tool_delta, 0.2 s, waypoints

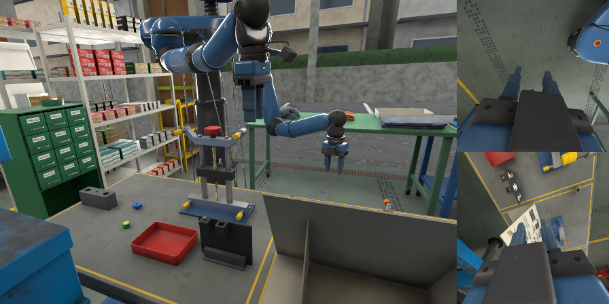R 56 104 590, 0 100 1, 51 -1 86, 31. L 442 430 998, 2 100 -2, -71 3 71, 44. Base. Camera 1231, -1 31 95, 100 4 0

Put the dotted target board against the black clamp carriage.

R501501499500500500500 L500501499500500500500 B518498501
